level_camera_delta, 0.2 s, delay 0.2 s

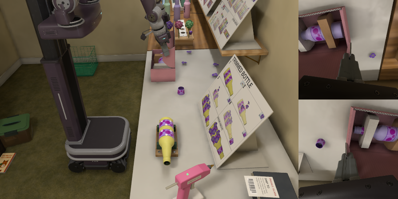R 59 594 1271, 25 97 6, -27 1 96, 2. L 73 593 1548, 25 96 -10, 38 0 92, 2. Base. Camera 777, -3 57 82, 100 5 0

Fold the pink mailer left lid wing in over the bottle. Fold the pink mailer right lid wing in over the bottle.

R495503507501521494498 L494502493498479495498 B500500500
